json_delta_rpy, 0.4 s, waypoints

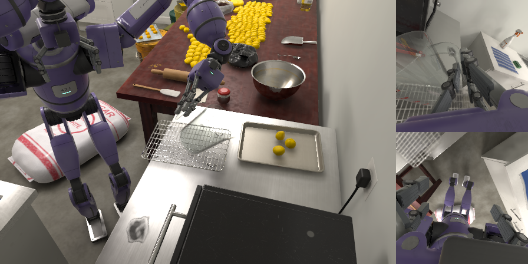R 337 28 334, 0 0 -100, 0 -100 0, 128. L 527 302 226, 46 -80 -38, -50 -59 64, 9. Camera 1201 -24 805, -65 36 -67, 49 87 -1

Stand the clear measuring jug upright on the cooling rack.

{"right": {"position": {"x": -0.2, "y": 0.1, "z": 0.1}}, "left": {"position": {"x": -76.9, "y": -2.0, "z": -22.5}, "rotation": {"roll": 11.9, "pitch": -12.5, "yaw": -20.3}, "grip": 0.00}}
